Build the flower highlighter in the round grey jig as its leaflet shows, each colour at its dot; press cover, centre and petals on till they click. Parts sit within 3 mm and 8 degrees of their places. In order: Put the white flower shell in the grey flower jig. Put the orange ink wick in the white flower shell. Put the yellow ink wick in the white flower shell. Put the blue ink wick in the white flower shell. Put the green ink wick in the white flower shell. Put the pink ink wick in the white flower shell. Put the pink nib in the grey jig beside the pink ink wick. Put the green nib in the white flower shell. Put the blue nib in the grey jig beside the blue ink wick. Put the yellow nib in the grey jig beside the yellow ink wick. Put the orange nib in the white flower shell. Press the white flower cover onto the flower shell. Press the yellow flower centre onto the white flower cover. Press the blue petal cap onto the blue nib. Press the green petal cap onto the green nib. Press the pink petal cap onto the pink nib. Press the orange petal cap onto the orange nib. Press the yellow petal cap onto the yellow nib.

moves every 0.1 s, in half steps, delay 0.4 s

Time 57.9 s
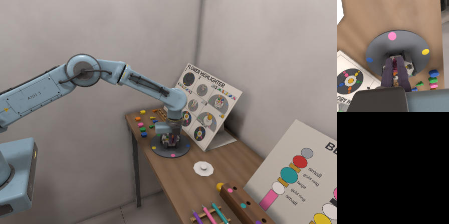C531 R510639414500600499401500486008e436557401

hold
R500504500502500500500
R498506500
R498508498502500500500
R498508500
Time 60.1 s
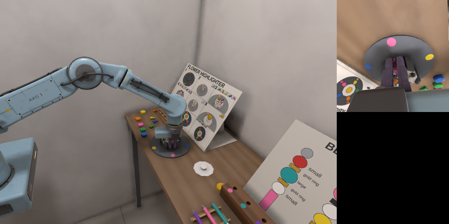C531 R510644414500600501401500487008e437559401

R506494502
R504488500
R500480500
R498466502500498500500
R496460506500492500500
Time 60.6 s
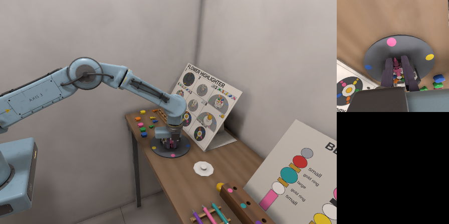C531 R511644414500600501401500487016e438559401

R490470523500470500500
R477488544500444500500
R469498564500422500500
R461498575500408500500
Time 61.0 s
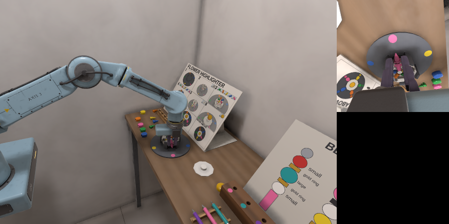C531 R511638414500600501401500486016e436556400

R460500579500400500500
R460500579500400500500
R460502579500400500500
R460506579500402498500
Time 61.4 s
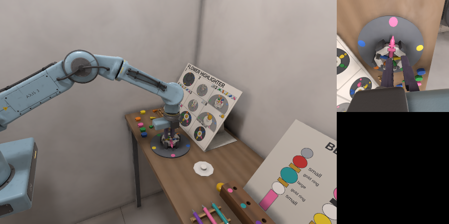C531 R506635423500600501413500450016e434553402

R458518579500400498500
R459530577500404500500
R465538571500412500500
R470538556500428500500
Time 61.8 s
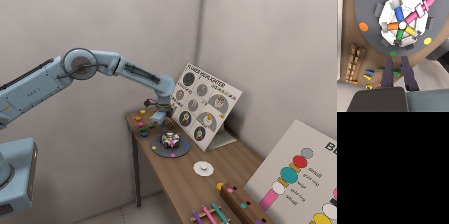C531 R497636440500600501472500404016e431552406

R481526537500452500500
R491514519500476500500e504512502
R496506506
hold
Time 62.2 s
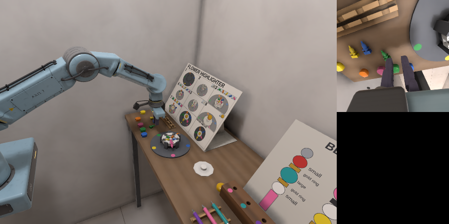C531 R488642458500600500550500413016e430557414

R500500500500500500500
hold
hold
R500506500
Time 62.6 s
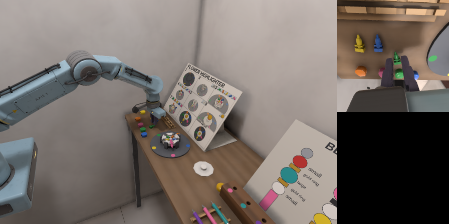C531 R486645462500600500564500423016e430559414

R500510500500502498500
R502514500
R500514500
R500516500
R500512500
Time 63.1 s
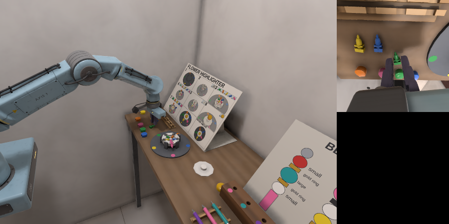C531 R486646462500600500564500423016e430560414

R502510498
R502508496500500500492
hold
hold
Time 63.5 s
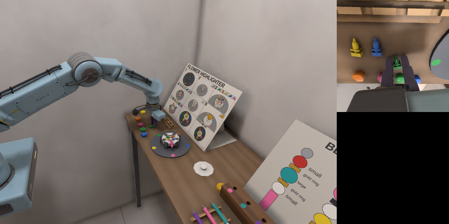C531 R486649462501600500563499422016e431561415

hold
R500498500
R500490500500500500497
R502480498500496500500
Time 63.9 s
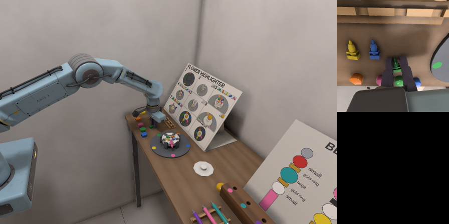C531 R486651462501600500563499422010e431562415

R505460490500482500500
R511444479500464500500
R516446465500440502500
R521462452500418502500
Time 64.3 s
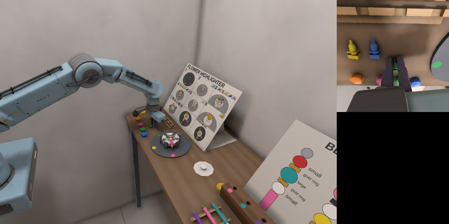C531 R486650462501600500563499422008e431561414

R524480448500408500500
R524490446500404500500
R524498444500404500500
R524500444502404500500
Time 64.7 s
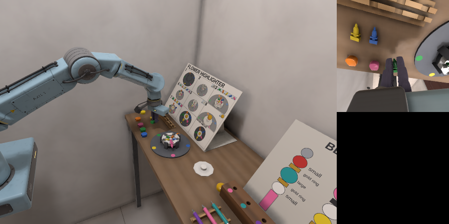C531 R489638456500600500587500450008e433554406

R522504450500410500500
R519512457500422500500
R514516469500444500500
R509512481500468500500
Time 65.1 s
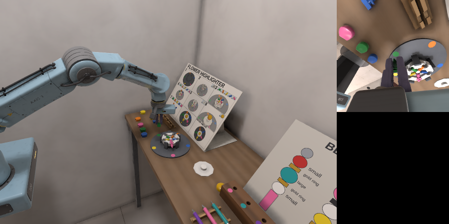C531 R493637445500600500599500511008e436553398

R502508494500488500500
hold
R500500500500500500500
hold
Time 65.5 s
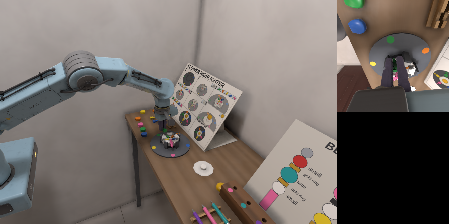C531 R498639436501600500576500565008e440554389

R500500500
R500504500502500500500
R500506504504502500500
R500508504
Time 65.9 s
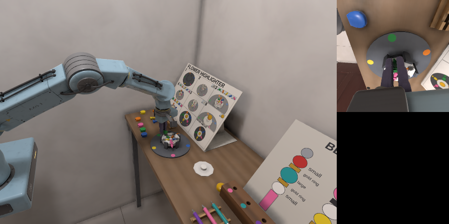C531 R498639435501600500573500569008e440555388

R500510502
R500508500
R500506500
hold
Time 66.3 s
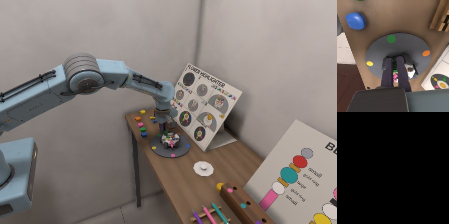C531 R498640436501600502573498568008e440555388

hold
hold
R500502500
R500506500
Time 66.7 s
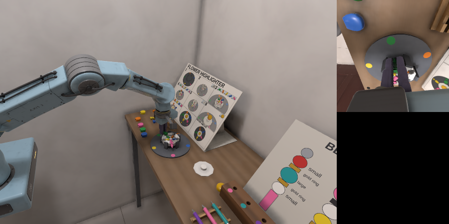C531 R498642436501600502573498568008e441556388

R500508500
R500508500
R500508500
R500506500500500500508
hold
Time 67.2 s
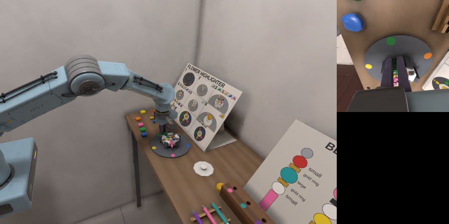C531 R498643436501600502573498568008e441557388

hold
hold
hold
R498498498
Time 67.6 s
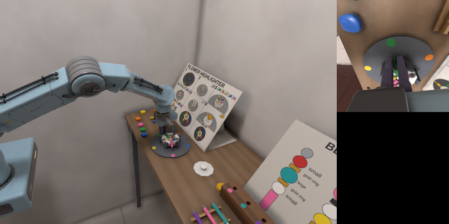C531 R498644436501600502573498568012e441557388

R496496496
R498488496
R500480500500502500500
R499476510500514500500
R496478524500532500500
